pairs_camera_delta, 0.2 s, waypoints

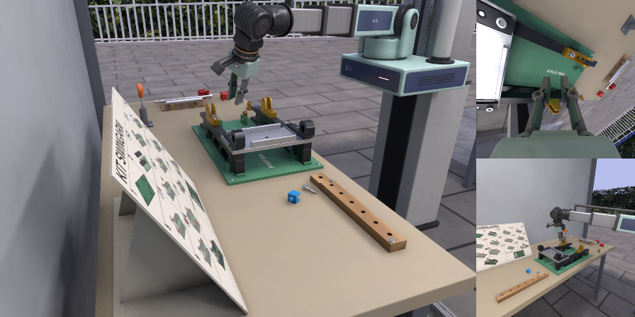R -7 -178 1015, -18 68 71, -69 -60 40, 19. Base. Camera 1237, -3 -90 -43

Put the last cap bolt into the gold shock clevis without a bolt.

position x=+16 y=+12 z=-19 rotation rx=-6.1 ry=+9.2 rz=+4.4 | base forward=+0 left=+0 turn_left=+0.0
